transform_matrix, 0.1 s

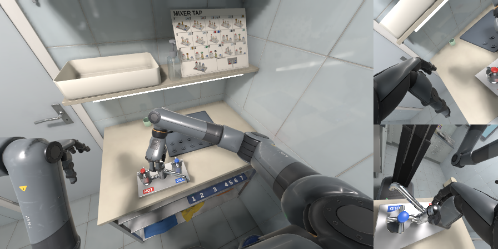R 475 6 138, 0 1 -100, -82 57 0, 27, tips 17 23 123, 25 66 124, 6 68 125, -13 42 57. L 468 267 272, 0 0 -100, -100 0 0, 96, tips 17 13 122, 29 -106 123, 6 -107 125, -18 -107 121. Base. Camera 130 -22 682, 71 -19 -68, -26 -96 0
right matrix: -0.572 -0.820 0.004 0.475 -0.820 0.572 0.008 0.006 -0.009 0.001 -1.000 0.138; gripper: 0.027; thumb: 0.017 0.023 0.123; index: 0.025 0.066 0.124; middle: 0.006 0.068 0.125; ring: -0.013 0.042 0.057
left matrix: 0.000 -1.000 -0.001 0.468 -1.000 0.000 -0.002 0.267 0.002 0.001 -1.000 0.272; gripper: 0.096; thumb: 0.017 0.013 0.122; index: 0.029 -0.106 0.123; middle: 0.006 -0.107 0.125; ring: -0.018 -0.107 0.121
base: 0.000 0.000 0.000

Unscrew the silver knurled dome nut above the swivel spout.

right matrix: -0.490 -0.871 0.001 0.476 -0.871 0.490 0.000 0.006 0.000 -0.001 -1.000 0.137; gripper: 0.012; thumb: 0.019 0.046 0.117; index: 0.024 0.053 0.121; middle: 0.006 0.055 0.120; ring: -0.013 0.041 0.057
left matrix: 0.000 -1.000 -0.002 0.468 -1.000 0.000 -0.002 0.267 0.002 0.002 -1.000 0.272
